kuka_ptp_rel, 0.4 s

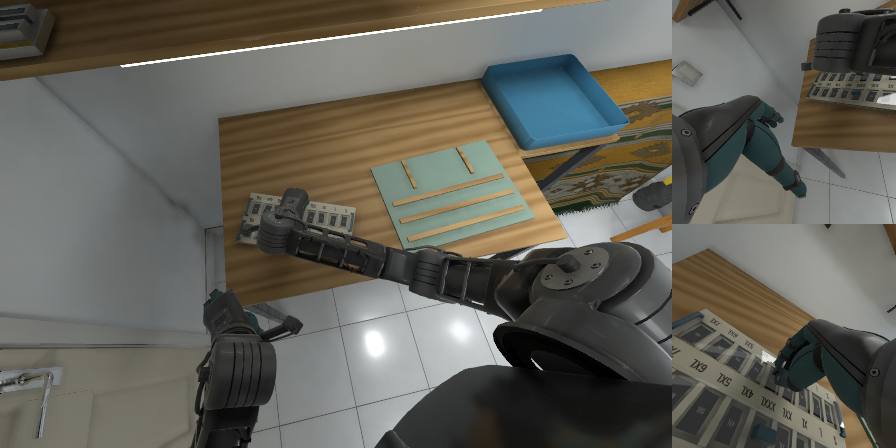R joints 15 10 -32 93 -33 -96 79, 537 -218 45, 8 -19 -98, 57 -80 20, 9, tips 14 34 125, 24 57 126, 6 58 125, -10 42 58. L joints 15 20 -51 136 -6 -107 52, 367 48 179, 0 0 -100, -100 0 0, 96, tips 15 12 123, 21 -106 124, 4 -106 125, -13 -107 122. Torso joints 556. Base. Head -45 66. Camera 202 -42 756, 29 -29 -91, -71 -71 0

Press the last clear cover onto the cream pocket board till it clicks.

R: PTP_REL {A1 -1.03, A2 0.07, A3 0.21, A4 0.77, A5 -0.01, A6 0.95, A7 1.18}
R: GRIP(0.0)
R: SET_thumb({thumb_x 0.0, thumb_y -2.6, thumb_z 0.2})
R: SET_index({index_x -0.6, index_y 1.6, index_z 0.9})
R: SET_middle({middle_x 0.1, middle_y 1.6, middle_z 0.8})
R: SET_ring({ring_x 0.0, ring_y -1.2, ring_z 2.8})
